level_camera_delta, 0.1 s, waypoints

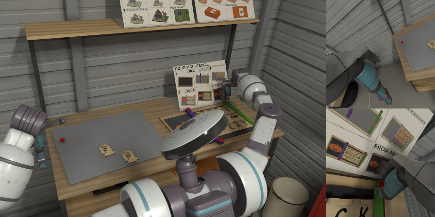R 496 966 1730, 2 100 -8, -11 8 99, 30, tips 21 33 153, 30 84 154, 5 83 154. L -430 718 796, -1 100 0, 66 0 -75, 119, tips 21 14 152, 30 -130 154, 6 -130 154. Base. Camera 1021, 3 53 85, 100 -6 0

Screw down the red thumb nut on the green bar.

R503500500501500500499t500500500i500500500m500500500 L500500500 B500500501
